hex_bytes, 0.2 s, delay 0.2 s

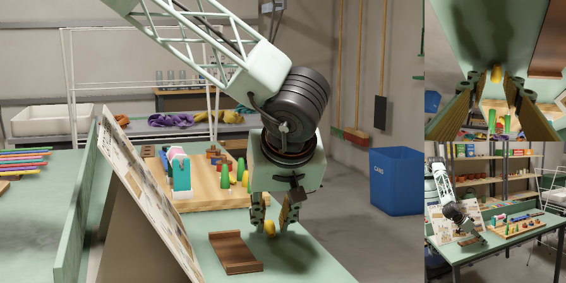R 112 360 952, -3 77 64, -100 0 -5, 36. Base. Camera 396, 0 20 98, 100 2 0

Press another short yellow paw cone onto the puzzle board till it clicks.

8107FE80080F784807CC0800800800
